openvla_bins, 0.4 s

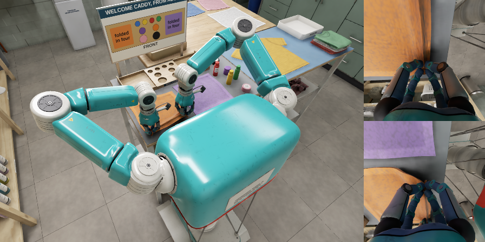R 11 -41 942, -3 63 78, -30 74 -61, 2, tips 0 -8 123, 11 0 124, 0 7 124, -11 0 123. L -135 38 900, -1 63 77, 96 23 -18, 8, tips 0 10 124, 11 0 125, 0 -11 123, -12 0 125. Base. Camera 747, 2 -63 -78

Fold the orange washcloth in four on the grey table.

128 128 128 128 128 128 0 128 128 128 128 128 128 128 128 128 128 128 128 128 119 117 128 128 128 0 128 113 112 111 128 103 128 146 104 146 128 102 128 128 128
